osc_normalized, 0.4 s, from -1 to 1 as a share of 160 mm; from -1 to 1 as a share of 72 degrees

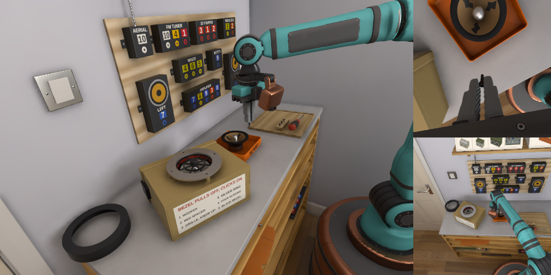R 578 132 995, 0 -1 -100, -48 -88 1, 7. Camera 377 824 1301, 43 -78 -46, -90 -43 -10

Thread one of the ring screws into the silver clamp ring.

[0.128, 0.576, 0.131, -0.002, 0.001, 0.253, 1.00]
